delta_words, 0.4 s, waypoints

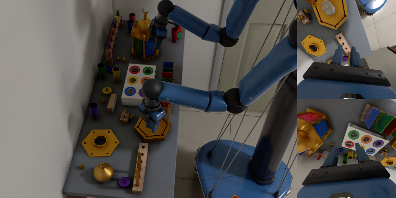R 23 1191 1483, -24 97 6, 37 14 -92, 54. L 12 1210 969, 0 100 1, 71 0 -71, 27. Base. Camera 1404, 0 73 68, 100 0 0

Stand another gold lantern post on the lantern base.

R right 0 L left 49 down 12 near 98 ccw 9 B500500500
